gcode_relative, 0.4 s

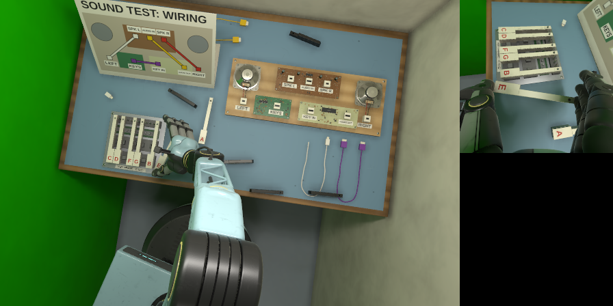R 501 255 84, 2 63 -78, 99 6 8, 152, tips 0 -96 175, 30 91 177, 0 91 177, -30 93 176. Base. Camera 500 14 1205, 6 3 -100, 39 -92 -1

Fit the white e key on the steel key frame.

G91 G1 X-22.6 Y87.8 Z-0.2 A-0.1 B0.2 C9.8 S152.3
